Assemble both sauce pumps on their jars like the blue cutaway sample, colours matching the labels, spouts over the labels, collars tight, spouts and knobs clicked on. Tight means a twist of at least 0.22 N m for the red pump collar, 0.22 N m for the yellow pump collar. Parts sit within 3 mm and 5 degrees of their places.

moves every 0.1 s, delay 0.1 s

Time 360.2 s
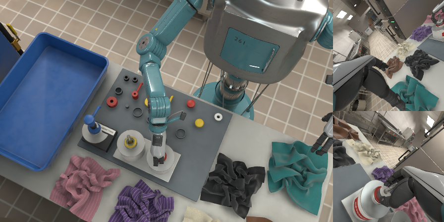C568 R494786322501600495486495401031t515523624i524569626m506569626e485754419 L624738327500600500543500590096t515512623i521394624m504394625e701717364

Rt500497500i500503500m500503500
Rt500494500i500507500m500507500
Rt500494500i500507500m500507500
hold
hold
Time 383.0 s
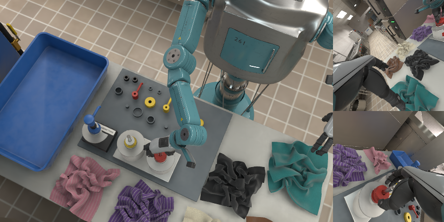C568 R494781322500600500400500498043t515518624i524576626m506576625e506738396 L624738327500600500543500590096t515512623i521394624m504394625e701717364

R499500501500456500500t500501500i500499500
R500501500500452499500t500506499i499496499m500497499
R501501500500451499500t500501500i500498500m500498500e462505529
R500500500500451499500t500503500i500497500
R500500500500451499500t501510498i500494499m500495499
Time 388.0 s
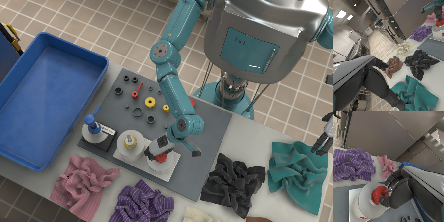C568 R493781322500600500411500455032t515524624i524571625m507570625e492740405 L624738327500600500543500590096t515512623i521394624m504394625e701717364

R501500500500443499500m500501500e463501532
R500500500500444499500
R499499500500446499500
R499499499499449499500e487493510
R499499498499452499500
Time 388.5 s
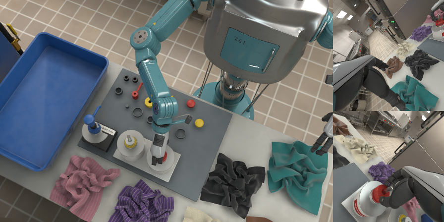C568 R494781322499600502489502401033t515523624i524571625m507570625e479739416 L624738327500600500543500590096t515512623i521394624m504394625e701717364

R499499498499454499500
R500499499499457499500
R500499500500463500500
R500499499500467500500
R500501499500471500500
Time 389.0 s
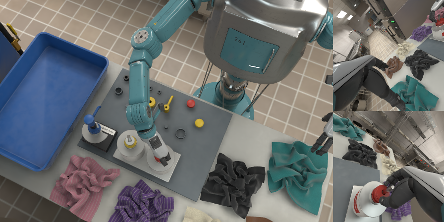C568 R494781322500600501560501420033t515523624i524571625m507570625e485735408 L624738327500600500543500590096t515512623i521394624m504394625e701717363

R500507500500486500500
R500513500500505501500
R498511501500524501500
R498509501500536501500e471514530
R498508501500542500500t501502500i500499500m500499500e474506528
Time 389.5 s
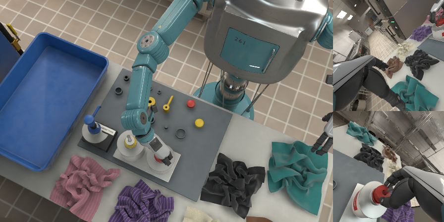C568 R494783322499600500558500419034t515522624i524571625m507571625e483737411 L624738327500600500543500590096t515512623i521394624m504394625e701717364

R499508501500544499500t501506499i499497499m500497499e481500520
R499508501500545499500
R499508501500547500500i499497500
R499508501500550500500
R499508501500554500500
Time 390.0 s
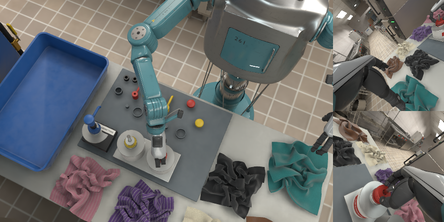C568 R494783322500600500482500402032t515523624i524571625m507571624e479737415 L624738327500600500543500590096t515512623i521394624m504394625e701717364

R499508501500557500500
R499508501500558500500e535502469
R500507501501558501500e544498466
R500507501501552501500e547496467
R500507500500542501500
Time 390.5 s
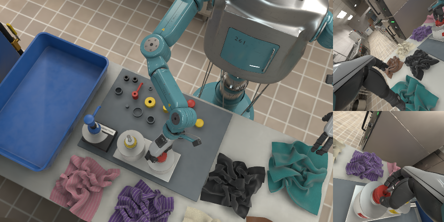C568 R494783322501600500407501463032t514523624i524571625m507571624e497736400 L624738327500600500543500590096t515512623i521394624m504394625e701717364

R500507501500534501500
R500507501501531501500
R500507501501522501500e537487484
R500507501500510501500
R500507501500503500500
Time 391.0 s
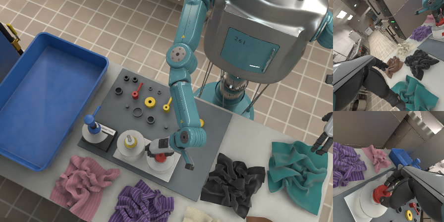C568 R494783322500600500401500514032t515524623i524571625m507571624e514731391 L624738327500600500543500590096t515512623i521394624m504394625e701717363

hold
R500507500
hold
hold
R500500500500494500500
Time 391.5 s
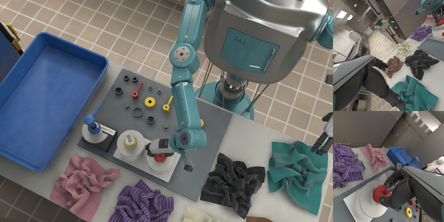C568 R494783322500600500401500515032t515524624i524571625m507571624e515730391 L624738327500600500543500590096t515512623i521394624m504394625e701717364

R500494500500490500500t501504500i500498499m500498500e475500508
R499494500500492500500t500500501i500500499m499500500e481497506
Rt500495501i500503500m500503501
Ri500504501
hold
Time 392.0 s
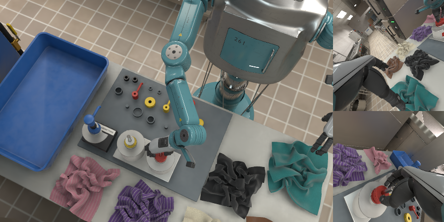C568 R494781322500600500400500505033t515523624i524571625m506572625e508730393 L624738327500600500543500590096t515512623i521394624m504394625e701717363

R500500500500497500500t500501500i500499500m500498500
R500500500500482500500t500505500
R499501500500466500500t500501500i500498500m500498500
R499501501500456500500
R499500500500449499500e452501532
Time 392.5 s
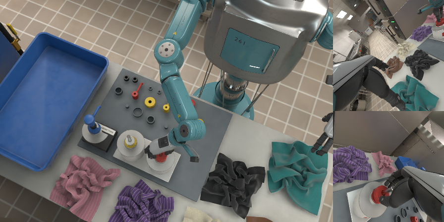C568 R494781322500600501404500472032t516524624i524571625m506571625e494732401 L624738327500600500543500590096t515512623i521394624m504394625e701717364

R500500500500444499500
R500500500500442499500
R500500501500444499500e472499528
R500500500499449499500
R500499499499453499500e489495512
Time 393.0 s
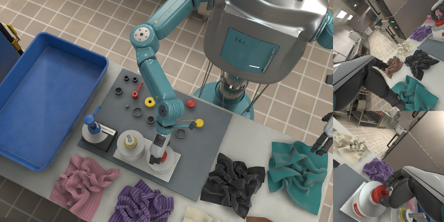C568 R494781322499600501470501405033t515523624i524571625m507571625e477732415 L624738327500600500543500590096t515512623i521394624m504394625e701717364

R500500499499455499500
R499499499500457499500
R499500499500459499500
R499499499500462500500
R500500499499466500500
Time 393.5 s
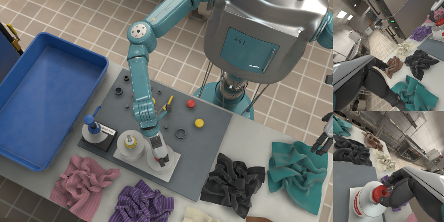C568 R493781322500600501546501411033t515523624i524571625m507570625e481732412 L624738327500600500543500590096t515512623i521394624m504394625e701717364

R500500499500468500500
R501505500500479500500
R501511500500497500500
R499513501500516501500
R498510501501531501500
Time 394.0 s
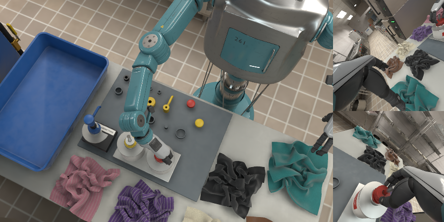C568 R494783322500600500571500430033t515523624i524571625m507571625e486733407 L624738327500600500543500590096t515512623i521394624m504394625e701717364

R498509501501539500500e471502528
R499509501500541500500
R499508501499541500500i500499500e484491515
R499508502499541499500
R499509502500544499500t501500501
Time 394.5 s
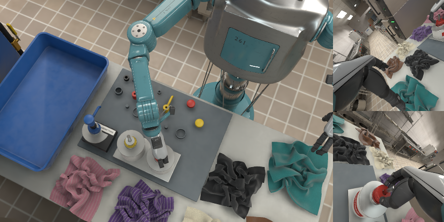C568 R494783322499600501510501401033t514523624i524571625m507571626e476730416 L624738327500600500543500590096t515512623i521394624m504394625e701717364

R500509501500548500500
R500508501500552501500
R500508501500555500500t502499501e526503474
R499508500500558500500m500499499e535502470
R500508500500558501500i500498500e545503466
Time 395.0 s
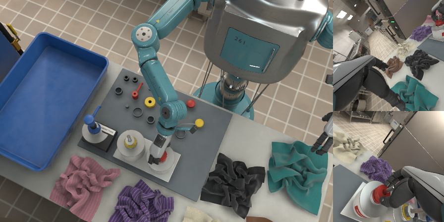C568 R494783322502600501428502430033t514523624i524571626m507571626e487729406 L624738327500600500543500590096t515512623i521394624m504394625e701717364

R500508501500551502500m499499499e547504469
R500508500500541502500
R500508500500534502500t503499500
R500508500500530501500i499499499m500499500
R500508500500521501500
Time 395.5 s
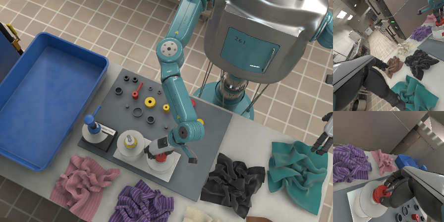C568 R494783322502600500400502502033t514523624i524571626m506571625e510729393 L624738327500600500543500590096t515512623i521394624m504394625e701717364

Rm501499501
R500507500i499500500m501501501
R500507500t501503500i500498500m500499500
Rt501506499i500497500m500498499
hold
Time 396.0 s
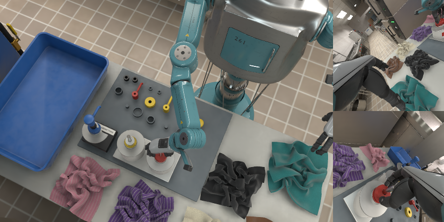C568 R494783322501600500401501515033t515524624i524571625m506571625e514728391 L624738327500600500543500590096t515512623i521394624m504394625e701717364

R500502500500496501500t501504500i500498500m500498500
R499496500500491501500t501500500i499500500m500499500
R499494500500491501500t500496501i500501500m500501501
Rm500502500
hold
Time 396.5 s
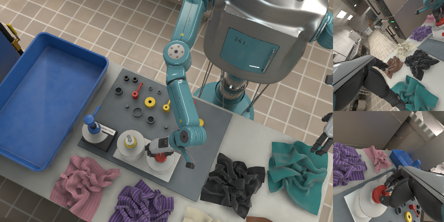C568 R494782322501600501400501505033t516523624i524572625m506571625e508728393 L623738327500600500543500590096t515512623i521394624m504394625e701717364

R500500499
hold
R499500500499499500500t500502500i500498500m500498500
R500500500499486500500
R500500500500470500500
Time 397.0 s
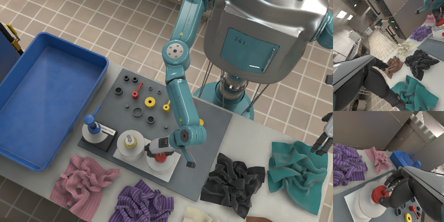C568 R494781322500600500400500502035t515522625i524572625m506572625e504729395 L624738327500600500543500590096t515512623i521394624m504394625e701717364

R499501500501459500500e454498524
R499500500500451500500
R500500500500446499500
R500500501500443499500
R500500501500444499500e470499528
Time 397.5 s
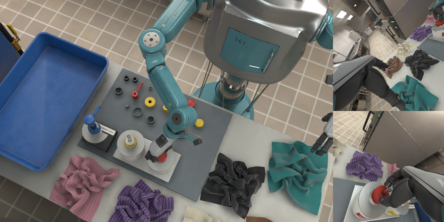C568 R494782322500600501431500428033t515523625i524571625m506571625e482729410 L624738327500600500543500590096t515512623i521394624m504394625e701717364

R500499500500448499500
R500499499500453499500e488496514
R500500499499456499500
R499499499499458499500
R499500499500459499500
